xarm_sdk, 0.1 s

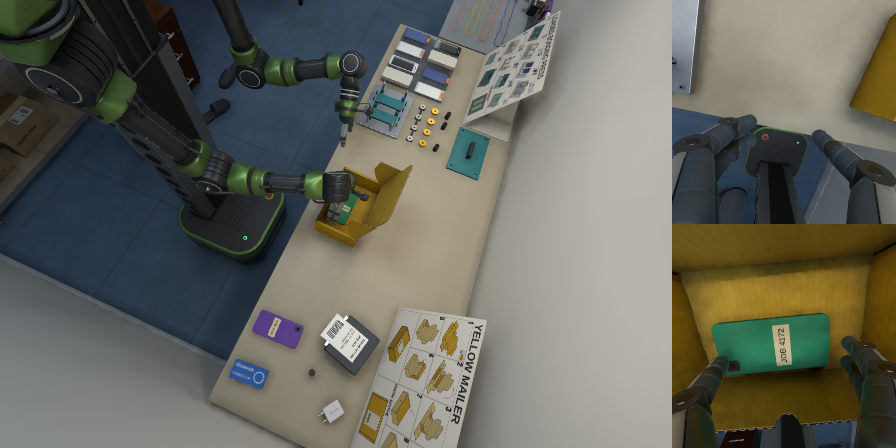R 587 -31 891, 3 -2 -100, -3 -100 2, 123, tips 0 -71 145, 12 70 147, -12 70 147. L 500 206 922, 10 -15 -98, 19 -97 16, 60, tips 0 39 146, 12 -38 147, -12 -38 147. Base. Camera 680 -490 1887, -7 36 -93, 92 39 8
right.set_servo_cartesian([586.5, -30.8, 891.4, 178.8, -1.9, -1.8])
right.set_gripper_position(831)
right.move_thumb(0.0, -70.6, 145.4)
right.move_index(11.5, 69.8, 146.8)
right.move_middle(-11.5, 69.6, 146.7)
left.set_servo_cartesian([500.3, 206.4, 922.0, 170.7, -3.9, 11.7])
left.set_gripper_position(405)
left.move_thumb(0.0, 39.4, 145.7)
left.move_index(11.5, -37.6, 146.6)
left.move_middle(-11.5, -38.0, 146.7)
base.move(0.0, 0.0, 0.0)

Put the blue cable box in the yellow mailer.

right.set_servo_cartesian([587.5, -30.3, 903.7, 178.8, -1.9, -1.8])
right.set_gripper_position(848)
right.move_thumb(0.0, -72.6, 145.4)
right.move_index(11.5, 71.8, 146.8)
right.move_middle(-11.5, 71.6, 146.7)
left.set_servo_cartesian([502.6, 206.6, 927.3, 171.1, -3.7, 14.1])
left.move_thumb(0.0, 38.8, 145.7)
left.move_index(11.5, -37.3, 146.5)
left.move_middle(-11.5, -37.7, 146.6)
